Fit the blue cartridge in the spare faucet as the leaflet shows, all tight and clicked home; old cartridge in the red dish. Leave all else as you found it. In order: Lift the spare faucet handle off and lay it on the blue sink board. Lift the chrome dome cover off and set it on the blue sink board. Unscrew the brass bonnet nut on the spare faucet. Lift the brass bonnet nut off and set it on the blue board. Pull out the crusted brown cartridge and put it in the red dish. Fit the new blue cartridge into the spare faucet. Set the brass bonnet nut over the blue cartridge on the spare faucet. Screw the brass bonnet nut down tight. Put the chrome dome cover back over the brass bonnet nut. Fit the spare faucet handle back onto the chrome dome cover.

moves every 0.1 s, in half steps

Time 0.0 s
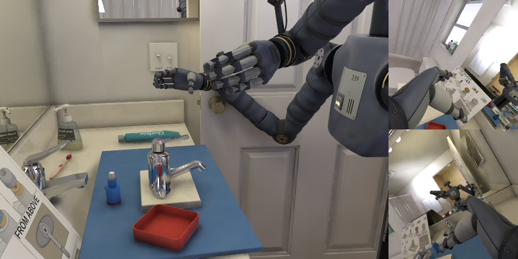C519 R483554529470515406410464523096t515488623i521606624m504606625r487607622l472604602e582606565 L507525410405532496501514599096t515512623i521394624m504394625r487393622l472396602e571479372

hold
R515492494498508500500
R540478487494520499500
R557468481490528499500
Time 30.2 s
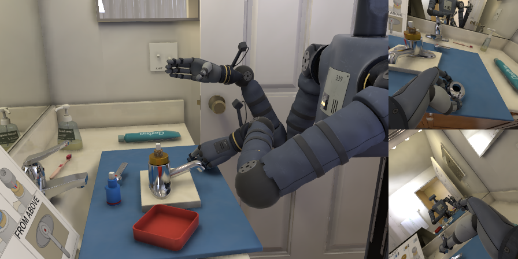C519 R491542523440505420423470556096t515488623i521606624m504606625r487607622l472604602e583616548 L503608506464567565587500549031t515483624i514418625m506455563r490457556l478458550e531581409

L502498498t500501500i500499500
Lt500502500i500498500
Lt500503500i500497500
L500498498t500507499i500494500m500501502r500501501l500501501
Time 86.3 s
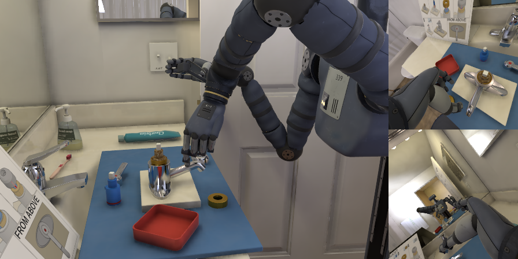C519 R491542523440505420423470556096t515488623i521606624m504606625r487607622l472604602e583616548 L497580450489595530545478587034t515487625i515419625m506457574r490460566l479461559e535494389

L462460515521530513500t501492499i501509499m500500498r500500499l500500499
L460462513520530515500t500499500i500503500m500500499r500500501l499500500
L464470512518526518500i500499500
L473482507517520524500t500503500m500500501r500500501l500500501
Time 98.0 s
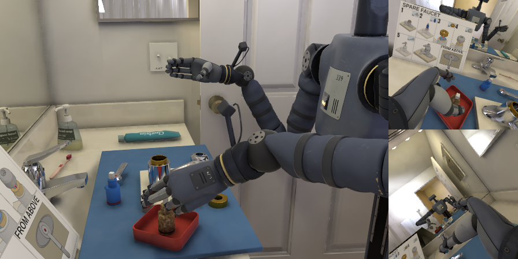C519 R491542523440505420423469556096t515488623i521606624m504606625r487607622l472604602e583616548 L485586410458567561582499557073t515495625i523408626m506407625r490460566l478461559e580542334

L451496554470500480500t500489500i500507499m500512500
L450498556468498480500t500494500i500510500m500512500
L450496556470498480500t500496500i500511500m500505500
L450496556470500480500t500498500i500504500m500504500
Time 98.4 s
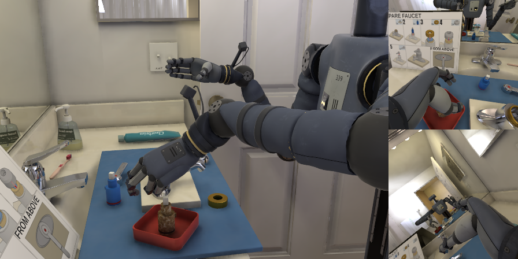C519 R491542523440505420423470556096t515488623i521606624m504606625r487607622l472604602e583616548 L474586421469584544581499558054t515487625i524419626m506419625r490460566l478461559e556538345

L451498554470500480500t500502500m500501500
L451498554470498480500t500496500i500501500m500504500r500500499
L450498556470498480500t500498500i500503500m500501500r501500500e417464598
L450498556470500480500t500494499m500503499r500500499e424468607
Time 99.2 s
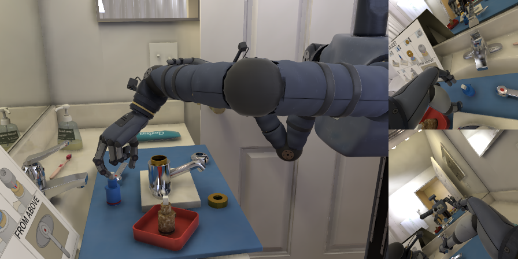C519 R491542523440505420423470556096t515488623i521606624m504606625r487607622l472604602e583616548 L454586442498600504580499559049t515485624i523421626m506421625r490460567l478461559e523529387

L477498525487500492500r500500499
L491500509
hold
hold
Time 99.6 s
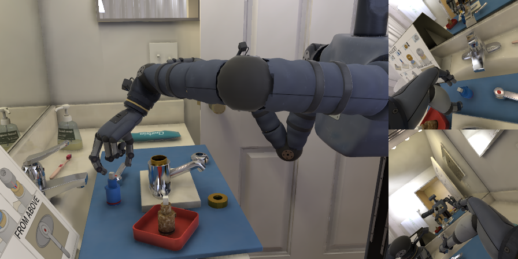C519 R491542523440505420423470556096t515488623i521606624m504606625r487607622l472604602e583616548 L452586444501600500581499559049t515485625i523421626m506421625r490460566l478461559e521529395

hold
hold
L496510501t500495500i500505500m500505500
L492520503
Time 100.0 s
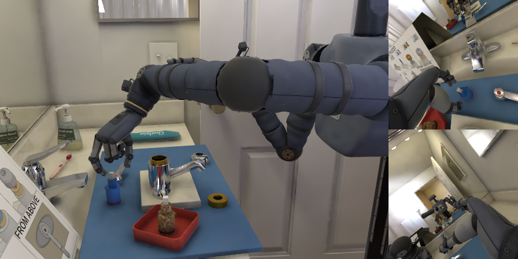C519 R491542523440505420423470556096t515488623i521606624m504606625r487607622l472604602e583616548 L451588444501600500581500559045t515483625i524424626m506423625r490460566l478461559e521529395

L489530505t500495500i500506500m500505500
L490534503t500495500i500506500m500505500
L494530501t500496500i500506500m500505500e497510510
L498524500t500495500i500506500m500505500
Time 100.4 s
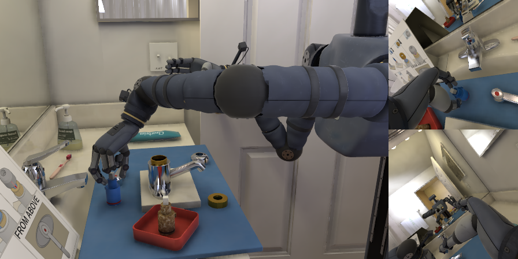C519 R491542523440505420423470556096t515488623i521606624m504606625r487607622l472604602e583616548 L449594445501600500581499559032t515478625i523431626m506430625r490460566l478461559e520533398

L500516500t500495500i500506500m500505500
L500510500t500495500i500506500m500505500
L500504500t500495500i500506500m500505500
Lt500495500i500506500m500505500
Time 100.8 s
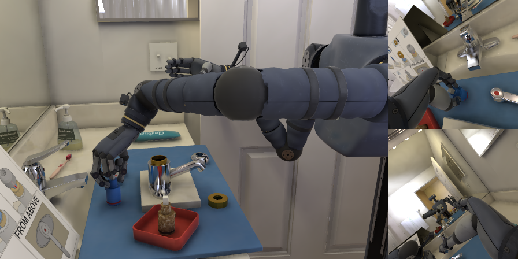C519 R491542523440505420423470556096t515488623i521606624m504606625r487607622l472604602e583616548 L449596445501600500581499559020t515472625i524438626m506436625r490460566l478461559e520534398

Lt500495500i500506500m500505500
Lt500494500i500507500m500505500
Lt500495498i500503498m500501499
Lt501487496i499506497m500504498r500500498l501499498
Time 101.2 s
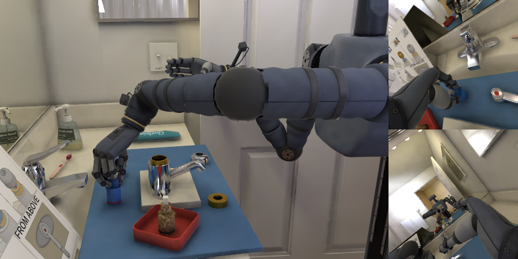C519 R491542523440505420423470556096t515488623i521606624m504606625r487607622l472604602e583616548 L449596445501600500581500559015t515470625i524442626m506438625r490460566l478461559e520534398

Lt502480493i498508496m500508496r500500497
Lt502479493i498510497m499509496r500500497l501499497
Li498511496m499510495r500500497
Lr500500497l500500498
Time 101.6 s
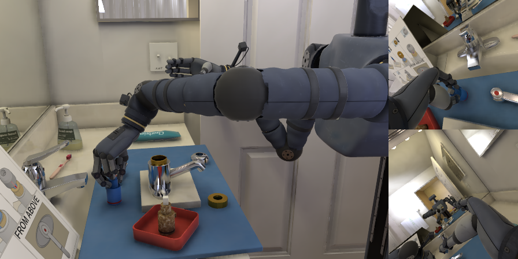C519 R491542523440505420423470556096t515488623i521606624m504606625r487607622l472604602e583616548 L450596445501600500581499559013t515468624i525442625m506438625r490460562l479460556e520534398

L500496500m500510496r500500497l500500498
L500484500r500500497l500500498
L500468500
L502448500i497509497r500499497l500499498
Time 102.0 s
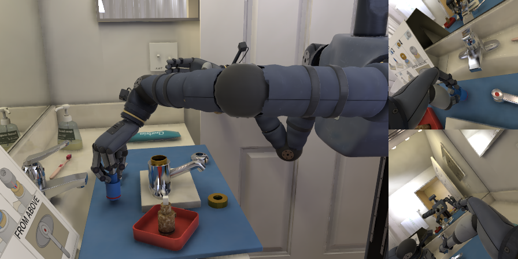C519 R491542523440505420423470556096t515488623i521606624m504606625r487607622l472604602e583616548 L449592445501600500581500559013t515468624i525443625m506438625r490460559l479460554e520532397

L508434503500504500500
L523426513500514500500
L542426520500522500500t503481493r500499499l500499498e511454475
L555430525500528500500e516452468
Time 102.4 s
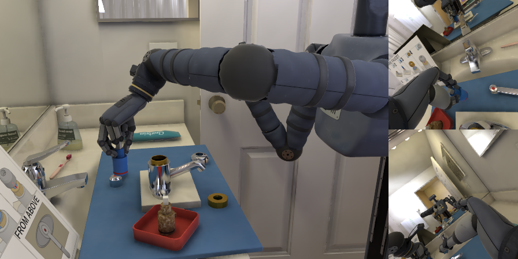C519 R491542523440505420423470556096t515488623i521606624m504606625r487607622l472604602e583616548 L456576448500600500587500549013t515468624i524442626m506438625r490459557l478459552e522524394

L565440531500532498500
L574464538500534498500i498511496r499499499
L579488541500534500500
L570502533500528500500
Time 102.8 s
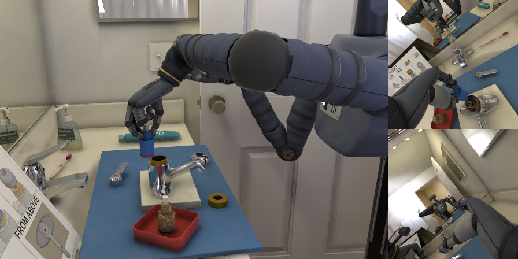C519 R491542523440505420423470556096t515488623i521606624m504606625r487607622l472604602e583616548 L472570457500600500597500526012t515467624i525442626m506438625r490458556l478458551e525519388

L551504525500526498500e506494487
L528504514500552498500e513504463
L509500505500582498500e522516438
L500500498500596498500e525526433
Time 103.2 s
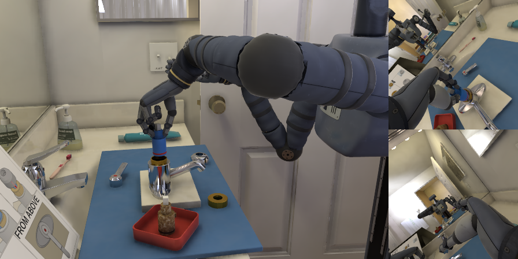C519 R491542523440505420423470556096t515488623i521606624m504606625r487607622l472604602e583616548 L477570459501600499598499481012t516467624i525442626m506438625r490458556l478458551e528520380

L498500498502600498500
L498500500502596498500
L498498500502590500500
L498498500504588501500
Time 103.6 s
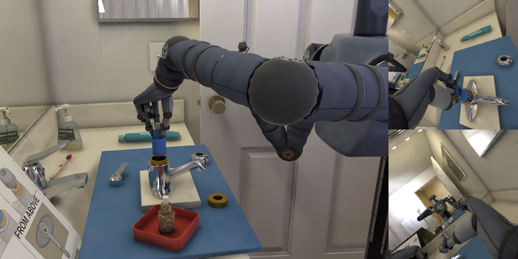C519 R491542523440505420423470556096t515488623i521606624m504606625r487607622l472604602e583616548 L477570459501600498562498422012t516467624i525442626m506438625r490458556l478458551e531527372

L498500500504586499500
L498502500502588500500
L498500500500594500500e476530547
L500500500500596500500
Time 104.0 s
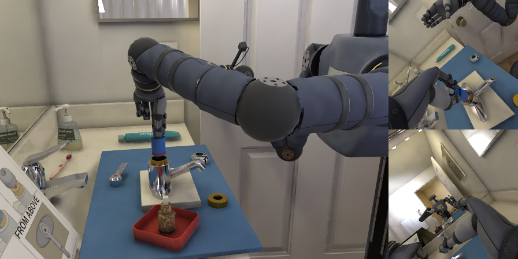C519 R491542523440505420423470556096t515488623i521606624m504606625r487607622l472604602e583616548 L477570459501600499500499400012t516467624i525442626m506438625r490458556l478458551e527535377

L500500502502590500500
L500500502502572500500e477500566
L500500500500546500500
L500498498498522500500
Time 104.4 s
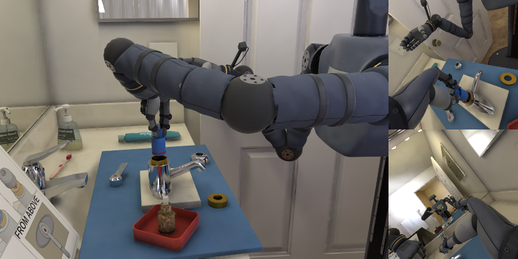C519 R491542523440505420423470556096t515488623i521606624m504606625r487607622l472604602e583616548 L477570459501600500456501410012t516467624i525442626m506438625r490458556l478458551e522536390

L500500498498508500500
hold
L500500500
hold
Lt502482494i497511496m500511495r500499500
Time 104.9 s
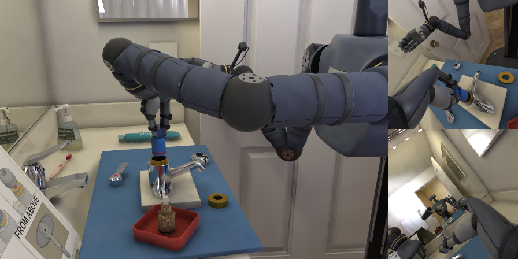C519 R491542523440505420423470556096t515488623i521606624m504606625r487607622l472604602e583616548 L477570459501600499454500411012t516467624i525442626m506438625r490458556l478458551e521536391

hold
hold
L500500498502504500500
L501502494504514502500
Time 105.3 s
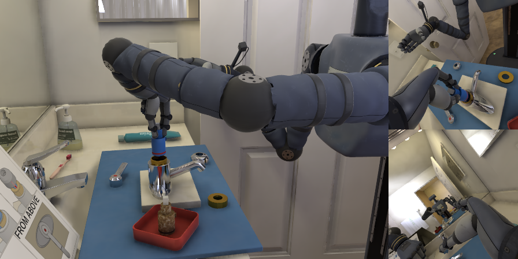C519 R491542523440505420423470556096t515488623i521606624m504606625r487607622l472604602e583616548 L477570459501600500452501412013t515468624i524442626m506438625r490457556l478458551e521536392

L501504494504518502500
L500508498
L500510500
L502510500
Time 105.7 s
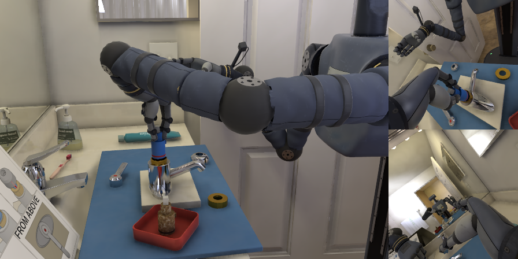C519 R491542523440505420423470556096t515488623i521606624m504606625r487607622l472604602e583616548 L477572458500600502446501416013t515468624i524442626m506438625r490457556l478458551e521538392

L502510500
L500510500
L500510500
L500510500
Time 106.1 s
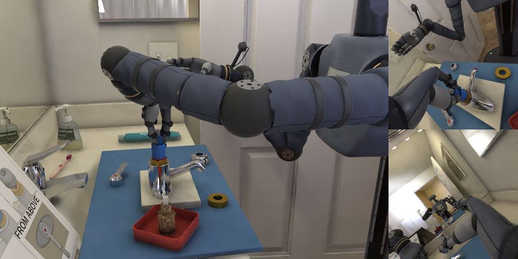C519 R491542523440505420423470556096t515488623i521606624m504606625r487607622l472604602e583616548 L477574458500600502446501416013t515468624i524442626m506438625r490457556l478458551e521539392

L500510498
L500510498
L502510500
L502510500
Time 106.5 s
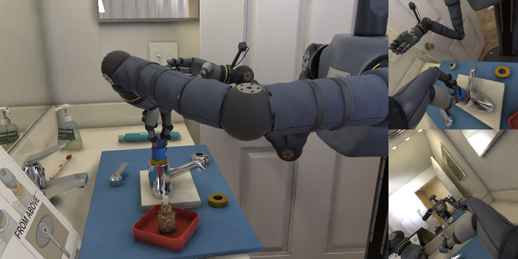C519 R491542523440505420423470556096t515488623i521606624m504606625r487607622l472604602e583616548 L477577458500600502446501416013t515468624i524442626m506438625r490457556l478458551e521540392

L500510500
L500510500
L500512500
L500510500
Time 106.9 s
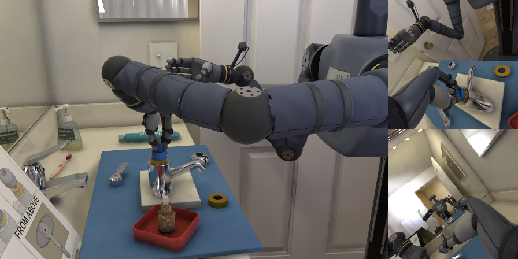C519 R491542523440505420423470556096t515488623i521606624m504606625r487607622l472604602e583616548 L477579458500600502446501416013t515468624i524442626m506438625r490457556l478458551e521542392

L500510500
L500510500
L500510498e498498500
L500510498
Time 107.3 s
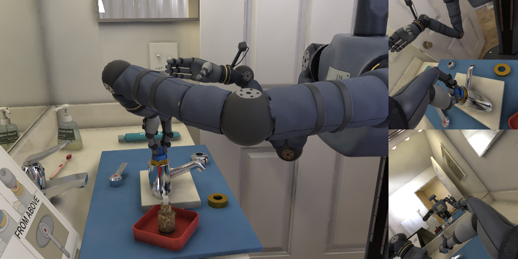C519 R491542523440505420423470556096t515488623i521606624m504606625r487607622l472604602e583616548 L477581458500600502446501416013t515468624i524443625m506438625r490457556l478458551e522542392

L500510498
L502514500
L500500500500500500500
Lt504481494
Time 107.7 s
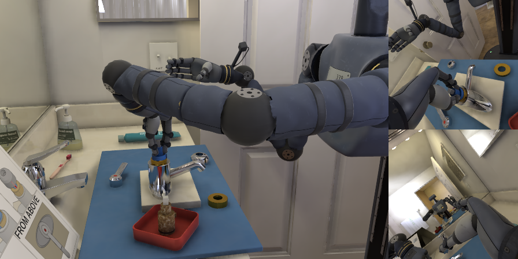C519 R491542523440505420423470556096t515488623i521606624m504606625r487607622l472604602e583616548 L477581458499600502446501416013t515468624i524443625m506439625r490457556l478458551e522542391

hold
hold
hold
hold
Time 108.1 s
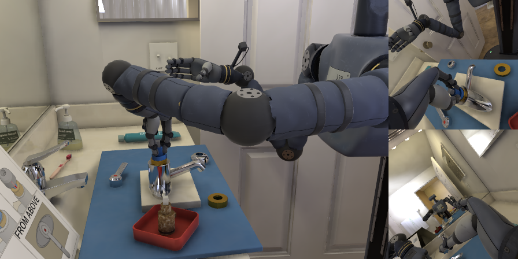C519 R491542523440505420423470556096t515488623i521606624m504606625r487607622l472604602e583616548 L477581458499600502446501416013t516469624i524443625m506439625r490457556l478458551e522542391

L500502500
L502506500500494498500
L502510500500488498500
L500510500500484500500
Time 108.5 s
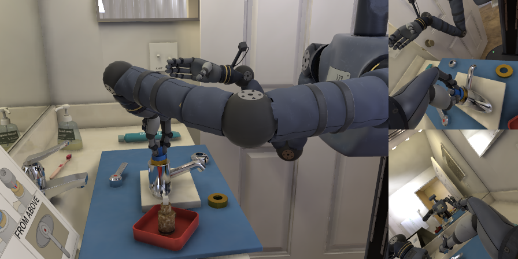C519 R491542523440505420423469556096t515488623i521606624m504606625r487607622l472604602e583616548 L477582458500600502451502413013t515469624i524444625m506439624r490457556l478458551e522543390

L502510500498486500500
L500510500498498500500
L500500500500512500500
L500498500502520500500
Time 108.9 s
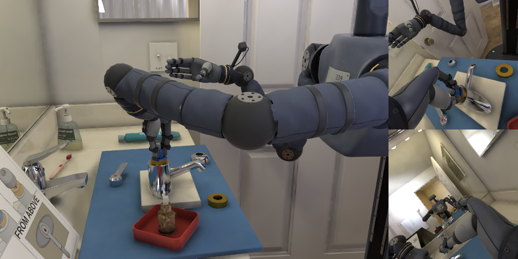C519 R491542523440505420423470556096t515488623i521606624m504606625r487607622l472604602e583616548 L477583458500600501449501414013t516469624i524443625m506439624r490457556l478458551e522543390

L500498500502524500500
L500500500500524500500
L500498500498518500500
L502498500500504500500t501480493i497511495m500509496
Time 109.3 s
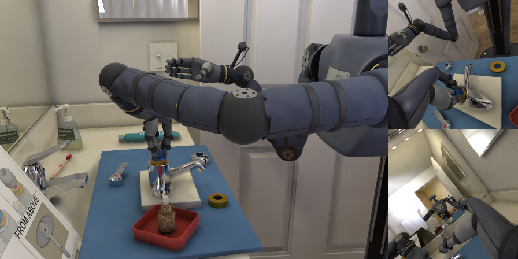C519 R491542523440505420423470556096t515488623i521606624m504606625r487607622l472604602e583616548 L477583458500600501438501422012t518469624i524443626m506440624r490457556l478458551e521543395

L502500500500492500500
L502500498500486500500
L500498500500484500500
L500498500t500480494i497511496
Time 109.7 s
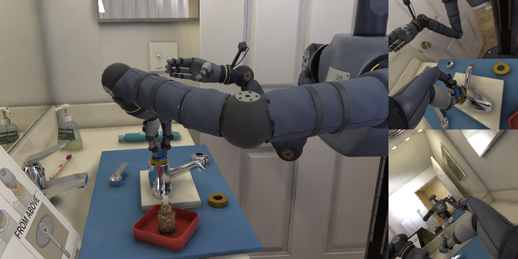C519 R491542523440505420423470556096t515488623i521606624m504606625r487607622l472604602e583616548 L477583458500600501446501416013t517469624i524443625m507439624r490457556l478458551e521544392

hold
hold
hold
L500500500
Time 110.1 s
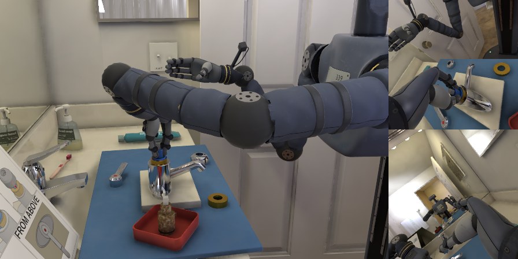C519 R491542523440505420423470556096t515488623i521606624m504606625r487607622l472604602e583616548 L477583458500600501446501416013t516469625i523442625m507439625r490457556l478458551e522544392

L500502500
L502504498
L500504498e500498498
L500504500e500492498
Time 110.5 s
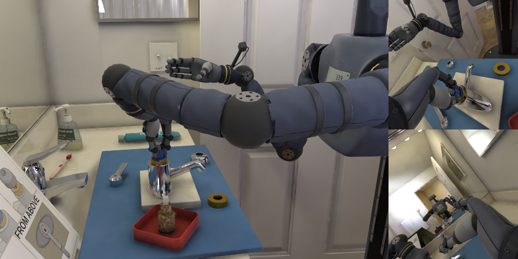C519 R491542523440505420423470556096t515488623i521606624m504606625r487607622l472604602e583616548 L477583458500600502446501416013t516469625i523442625m507439625r490457556l478458551e522544392

Le500498500
L500504498
hold
hold
L500500500
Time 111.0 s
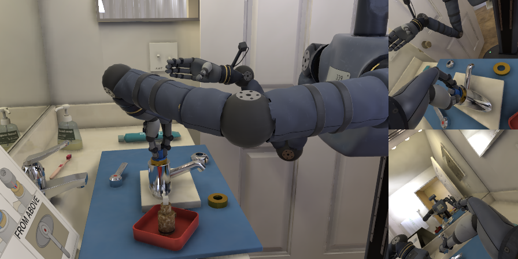C519 R491542523440505420423470556096t515488623i521606624m504606625r487607622l472604602e583616548 L477583458500600501446501416013t516469625i523442625m507439625r490457556l478458551e522543392

hold
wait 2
L500502500t500488496i499507498m500505498
L500502498500498500500t500498500i500501500m500501500
Lt500501500i500499500m500499500
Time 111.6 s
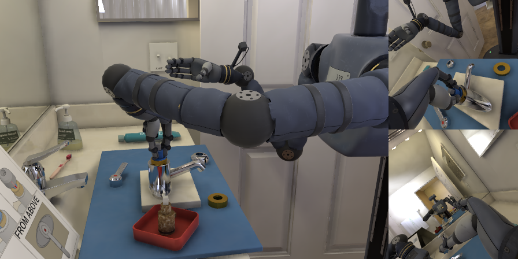C519 R491542523440505420423470556096t515488623i521606624m504606625r487607622l472604602e583616548 L477583458500600501446501416014t516469625i524442626m507438625r490457556l478458551e522543392

L500502498500500500500t500503500i499498500m500498500
Lt500503500i499496500m500497500
L500498500t500506500i500491500m500494500r500501501l500501501
L500494500t500508499i500486499m500489499r500500503
